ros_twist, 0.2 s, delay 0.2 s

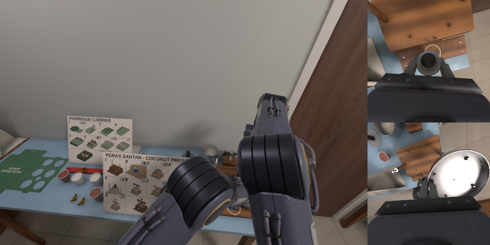R 527 -234 329, 0 0 -100, -21 -98 0, 3. L 438 -178 104, 34 -12 -93, -34 -94 0, 54. Base. Camera 61 7 803, 80 8 -59, 10 -100 0

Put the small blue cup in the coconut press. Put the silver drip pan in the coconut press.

right_twist: {linear: {x: 0.000, y: 0.000, z: 0.000}, angular: {x: 0.00, y: 0.00, z: 0.00}}
right_gripper: {position: 0.000}
left_twist: {linear: {x: 0.013, y: -0.021, z: -0.026}, angular: {x: 0.00, y: 0.00, z: 0.00}}
left_gripper: {position: 0.049}
cmd_vel: {linear: {x: 0.000, y: 0.000}, angular: {z: 0.00}}
